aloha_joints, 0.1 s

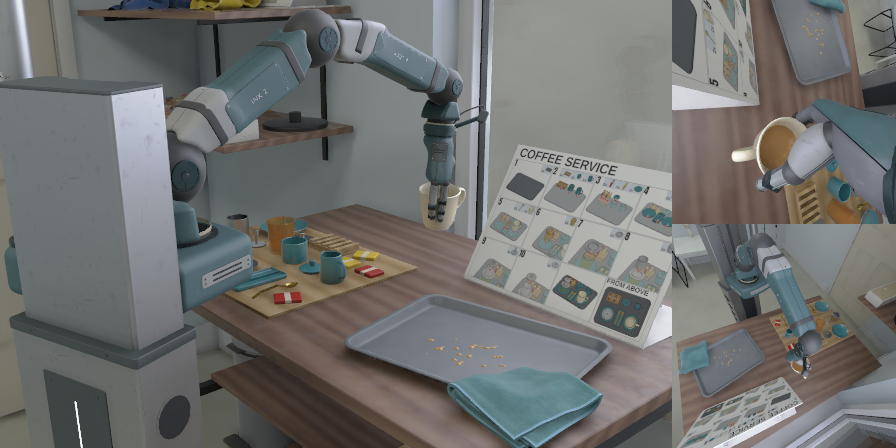R joints 16 52 63 73 143, 670 -171 157, 46 24 -85, -82 -26 -51, 85, tips 15 -2 124, 21 99 126, 4 96 126. Torso joints 623. Base. Camera -769 -852 586, 80 53 -29, 54 -84 -2
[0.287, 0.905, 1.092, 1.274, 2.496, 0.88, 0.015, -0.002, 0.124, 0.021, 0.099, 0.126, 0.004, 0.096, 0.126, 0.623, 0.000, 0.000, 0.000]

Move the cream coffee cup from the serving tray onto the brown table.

[0.254, 0.961, 1.000, 1.341, 2.686, 0.72, 0.017, 0.038, 0.122, 0.020, 0.088, 0.128, 0.004, 0.085, 0.125, 0.623, 0.000, 0.000, 0.000]
